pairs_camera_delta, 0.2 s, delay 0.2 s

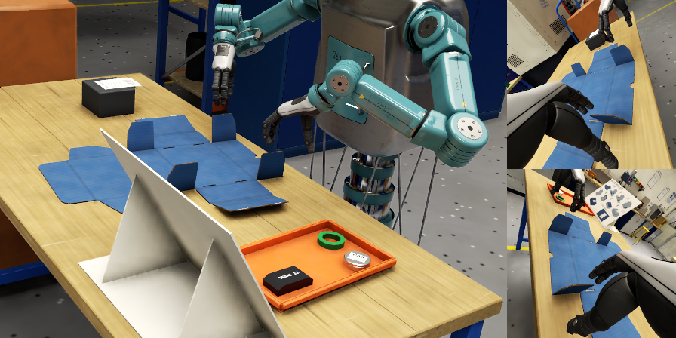R -75 -195 2066, 1 94 34, -21 34 -92, 76, tips 16 3 125, 21 94 126, 4 94 125. L 87 -61 1796, -9 86 51, 93 25 -27, 85, tips 15 4 124, 21 -95 126, 4 -96 125. Base. Camera 765, 9 -91 -40

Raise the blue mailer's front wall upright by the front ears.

R: position x=-6 y=+8 z=-16 rotation rx=-3.9 ry=-22.7 rz=+8.3 grip=-34 thumb thumb_x=+0 thumb_y=+18 thumb_z=+0 index index_x=+0 index_y=-17 index_z=+0 middle middle_x=+0 middle_y=-20 middle_z=+0 | L: position x=-17 y=-3 z=+6 rotation rx=-12.0 ry=+9.2 rz=+18.9 grip=-29 thumb thumb_x=+0 thumb_y=-13 thumb_z=+0 index index_x=+0 index_y=+18 index_z=+0 middle middle_x=+0 middle_y=+19 middle_z=+0 | base forward=+0 left=+0 turn_left=+0.0
